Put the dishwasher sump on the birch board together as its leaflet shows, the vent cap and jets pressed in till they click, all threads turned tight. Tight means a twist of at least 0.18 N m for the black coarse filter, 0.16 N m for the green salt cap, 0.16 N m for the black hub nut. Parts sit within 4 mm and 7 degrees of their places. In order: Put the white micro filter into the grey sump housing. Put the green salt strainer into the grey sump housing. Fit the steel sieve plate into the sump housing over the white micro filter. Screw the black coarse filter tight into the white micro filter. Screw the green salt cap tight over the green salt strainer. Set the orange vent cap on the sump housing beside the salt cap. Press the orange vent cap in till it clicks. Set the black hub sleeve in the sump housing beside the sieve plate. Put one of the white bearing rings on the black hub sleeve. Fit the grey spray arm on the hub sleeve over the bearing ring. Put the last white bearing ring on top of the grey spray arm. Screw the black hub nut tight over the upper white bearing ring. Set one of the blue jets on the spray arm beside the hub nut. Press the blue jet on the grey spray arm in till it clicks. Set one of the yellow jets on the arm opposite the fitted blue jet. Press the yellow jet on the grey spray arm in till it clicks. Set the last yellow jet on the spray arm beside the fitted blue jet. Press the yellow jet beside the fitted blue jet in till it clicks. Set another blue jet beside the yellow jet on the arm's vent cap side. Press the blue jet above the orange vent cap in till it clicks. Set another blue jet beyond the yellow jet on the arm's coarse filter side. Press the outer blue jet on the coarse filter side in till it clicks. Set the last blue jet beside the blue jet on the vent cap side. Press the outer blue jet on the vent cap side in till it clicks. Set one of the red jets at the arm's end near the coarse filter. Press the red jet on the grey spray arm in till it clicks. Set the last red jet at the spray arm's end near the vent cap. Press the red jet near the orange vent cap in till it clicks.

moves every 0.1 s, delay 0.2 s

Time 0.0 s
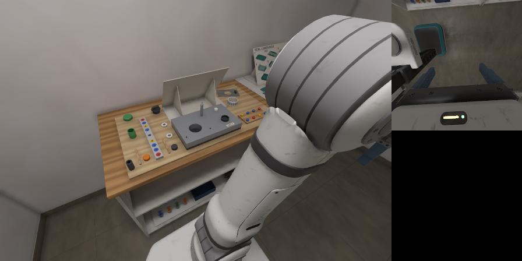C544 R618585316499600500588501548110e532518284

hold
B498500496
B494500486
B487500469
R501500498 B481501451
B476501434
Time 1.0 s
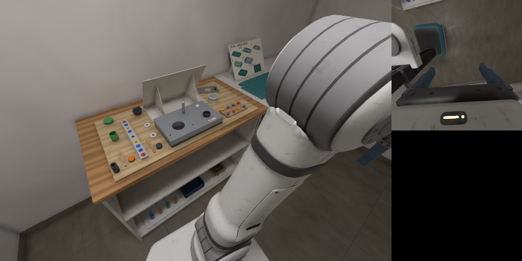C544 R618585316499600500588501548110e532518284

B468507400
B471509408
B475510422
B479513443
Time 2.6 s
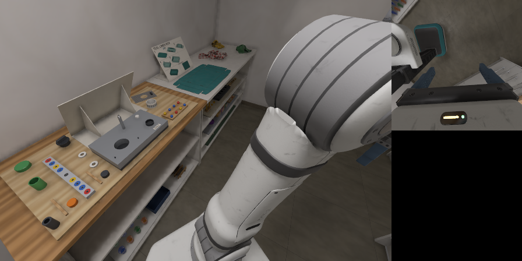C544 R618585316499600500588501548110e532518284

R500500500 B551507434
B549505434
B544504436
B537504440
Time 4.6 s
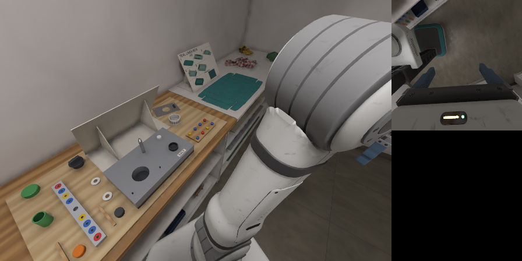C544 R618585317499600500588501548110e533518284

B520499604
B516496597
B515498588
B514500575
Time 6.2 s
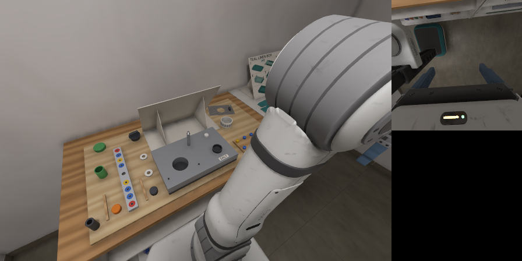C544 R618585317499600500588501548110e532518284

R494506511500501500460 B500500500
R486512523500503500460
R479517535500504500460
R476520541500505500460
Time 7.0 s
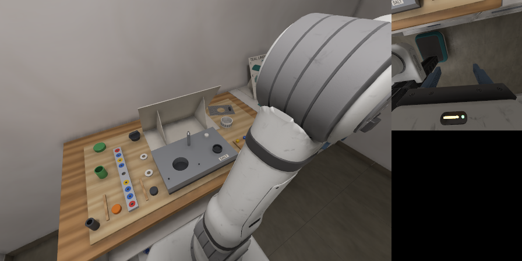C544 R605597339500600500592501539070e530518288

R474522543500505500500
R473522543501505501500
R474522543501506501500
R474522544501506500500
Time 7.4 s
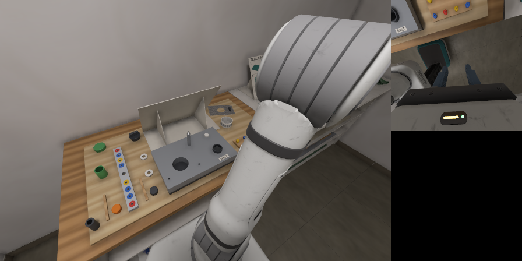C544 R595606356500600499595501532038e532519293

R474522544501505500500
R474522544501505500500
R474522543501505500500
R474522544501505501500
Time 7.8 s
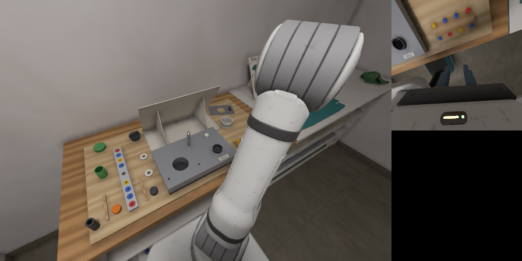C544 R583615374500600499597500524032e534521303

R474521543501506501500
R475522543500506500500
R474522543500505500500
R474522544501505500500
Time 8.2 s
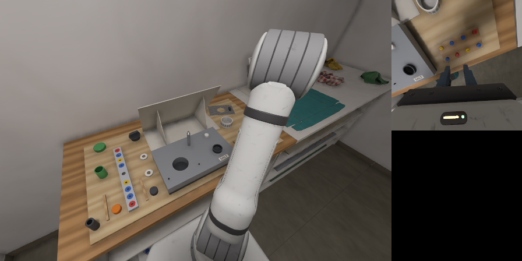C544 R571626395500600499599500515032e535527320

R474522543501505500500
R474522543501505500500
R474522543501505501500
R474521542501506501500
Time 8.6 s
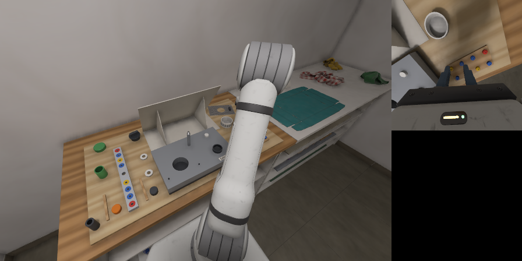C544 R560635414500600500600500507032e534536335

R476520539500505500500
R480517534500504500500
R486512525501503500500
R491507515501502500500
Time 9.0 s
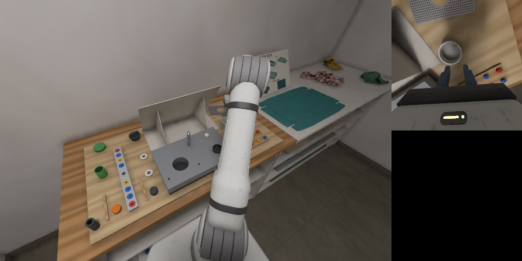C544 R550644431500600499600500500032e532547349

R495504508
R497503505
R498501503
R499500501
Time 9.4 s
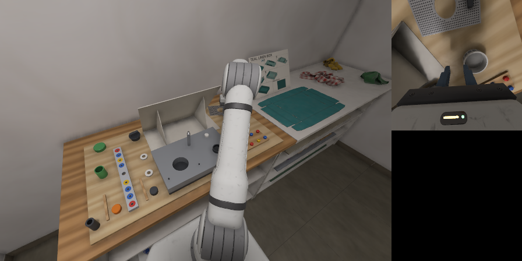C544 R547647436500600500600500498032e530551352

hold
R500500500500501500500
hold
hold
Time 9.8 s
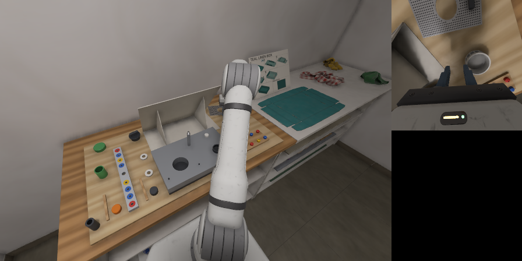C544 R546647436500600500600500497032e530551353

hold
R512501498
R524501496
R530502495
R528502495
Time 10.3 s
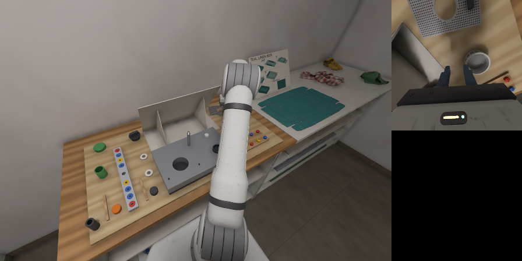C544 R550647436500600500600500497032e533551352

R521501497
R514500498
R508500499
R504500499
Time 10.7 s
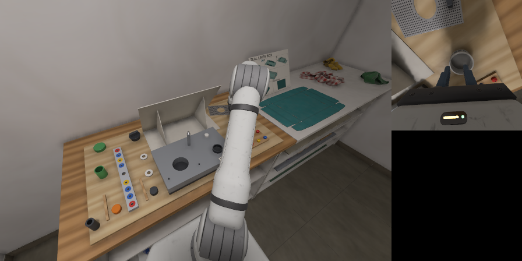C544 R560648434500600500600500497032e537552352

R503500499
hold
R501500500
hold
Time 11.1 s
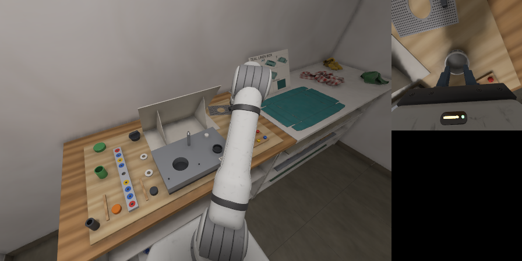C544 R562648434500600500600500497032e538553352

hold
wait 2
R500508500
R499516501500499500500
R499518501
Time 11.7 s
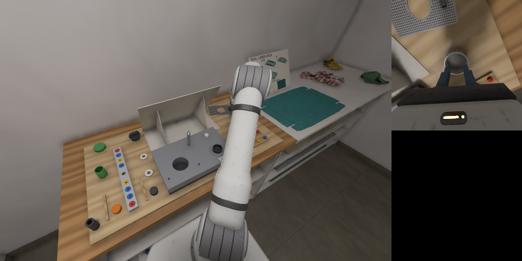C544 R562648434500600500600500497032e538553352

R500515501
R500512500
R500511500500500500515
R500507500
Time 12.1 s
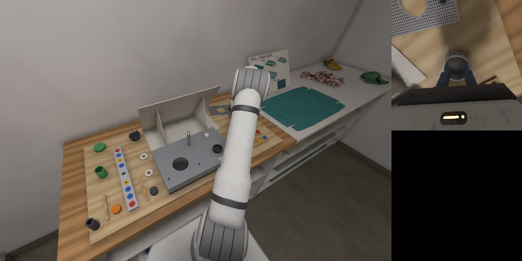C544 R562656434500600500600500498032e538556355

R500502500500501500500
hold
hold
hold
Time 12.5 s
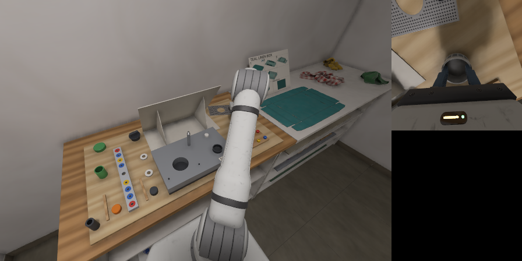C544 R562658434500600500600500497042e539557355

R500490499
R498481496
R491479488
R483483479
R476484470
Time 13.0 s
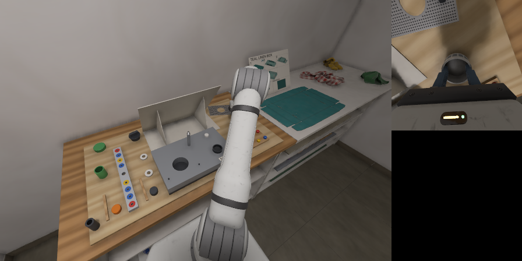C544 R562654434500600500600500497043e538555354

R471481463
R468480460
R468481460
R468483460
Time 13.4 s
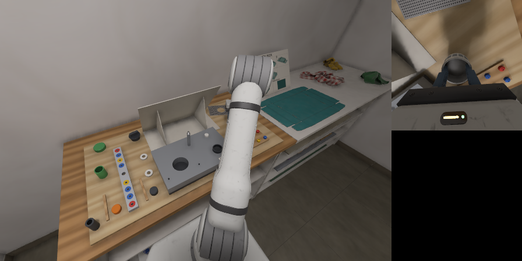C544 R550645420500600500600500497043e530538339

R467484460
R465486461
R463489462500500501500
R462493462
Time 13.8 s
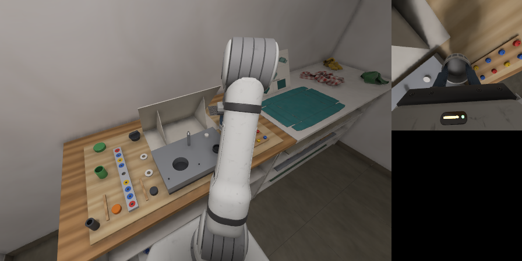C544 R536638402501600500600500497043e523527324

R461496462
R460498463
R459501465
R459503466
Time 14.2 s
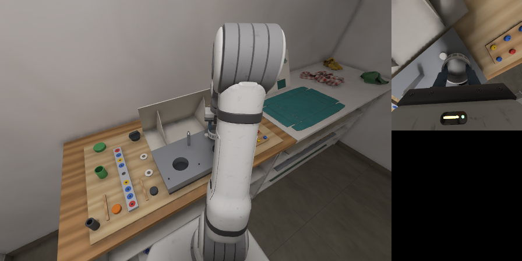C544 R519636386500600501600500497043e516521309

R458505466
R458505466
R458504466
R461502468
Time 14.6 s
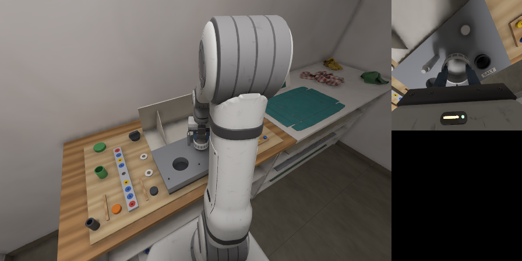C544 R502637371500600501600500497043e512519299

R466501471
R475500479
R484499487
R491499493
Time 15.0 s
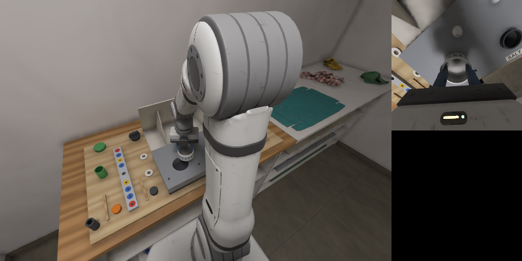C544 R486638358501600501600499497043e510517292

R495499496
R496500498
R498500499
R499500499
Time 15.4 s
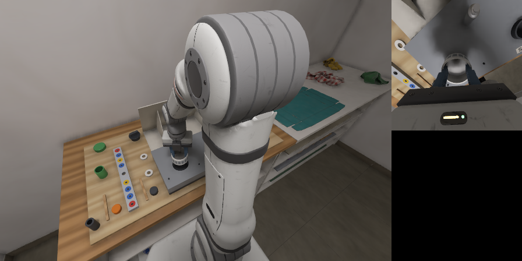C544 R483638355500600500600500497043e510517291

hold
hold
hold
hold
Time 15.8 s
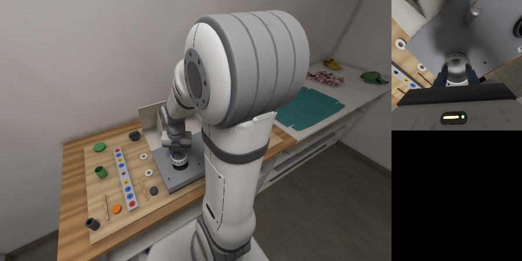C544 R482638354500600500600500497043e510517291

R502508497
R503517495
R503518496
R502515498
R501517499
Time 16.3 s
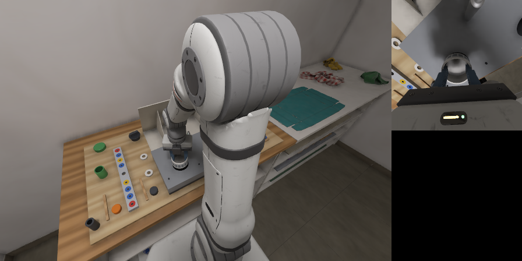C544 R483643353500600500600500497043e509518293

R500520500
R499519500
R500515499
R501508499
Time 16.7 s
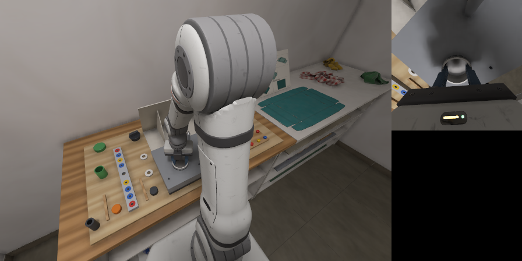C544 R483651353500600500600500497043e506519300

hold
R500501500
hold
R500501500499500500496
hold
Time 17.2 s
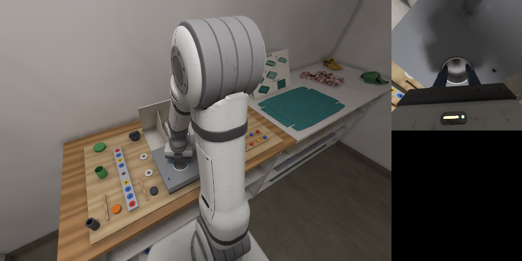C544 R483653352500600500600500497043e505520302

hold
R500501500500500500496
hold
R500499500
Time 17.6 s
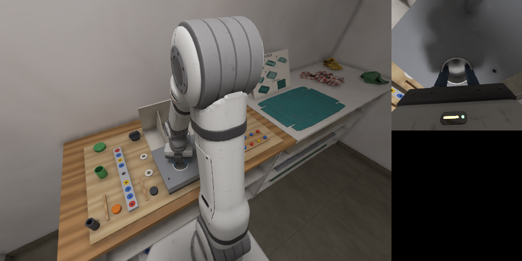C544 R483653352500600499600500497035e505520302

hold
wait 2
R499488500500500500497
R498477500500500500496
R490477498
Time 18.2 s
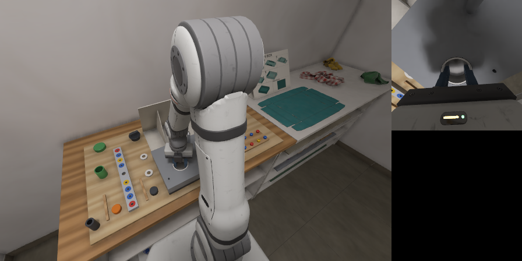C544 R483653352501600499600499497035e505520302

R480485498
R464494498500500500496
R453498496
R447500495500500501496
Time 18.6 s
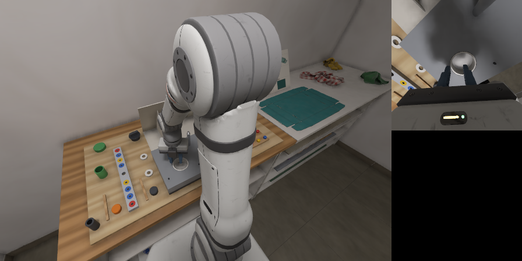C544 R474645352501600500600499497027e505519296

R445500495
R445500495500499501496
R445500495
R445500495500500501496
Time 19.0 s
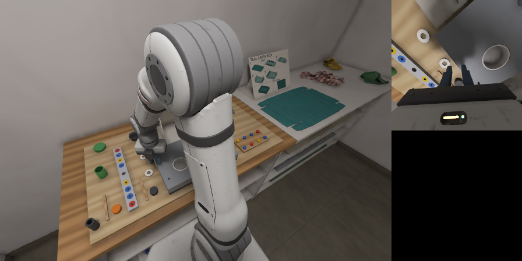C544 R454645350501600500600499497019e498520299

R445500495
R445500495499500501496
R445500495
R445500496500500501497
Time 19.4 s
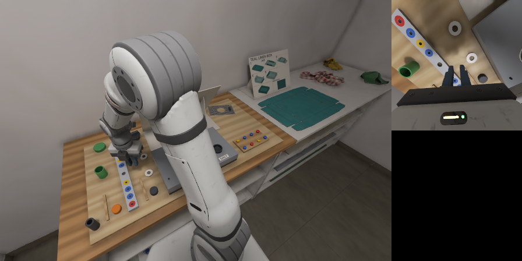C544 R428644348500600500600500497011e483526304

R447500495
R451500495500500500497
R457500496
R469500498500500501500
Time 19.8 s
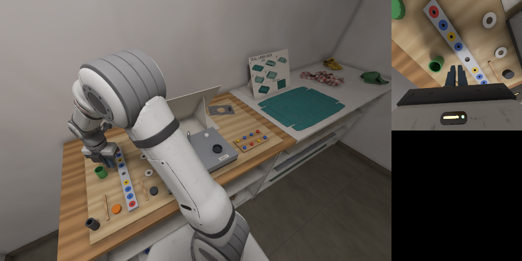C544 R408644346500600500600500497001e473530306

R482500499
R490499499
R494499499
R496500500
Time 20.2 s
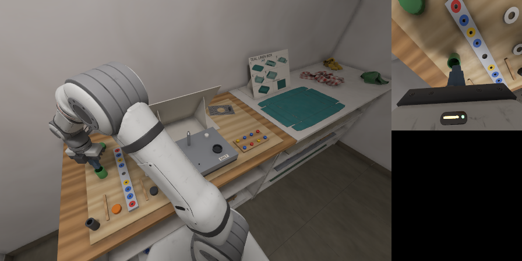C544 R395644346500600500600500497000e464536307

R498500500
hold
hold
hold
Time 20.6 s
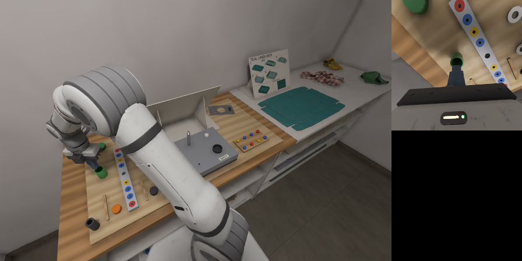C544 R394644345500600500600500497000e463536307

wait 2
R501508502
R502516504
R501518504
R500514502
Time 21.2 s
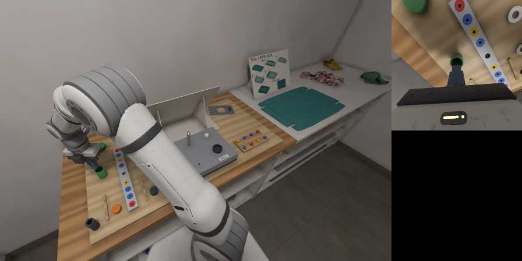C544 R394647346500600500600500497000e462538309

R500512500
R500511500500500500513
hold
hold
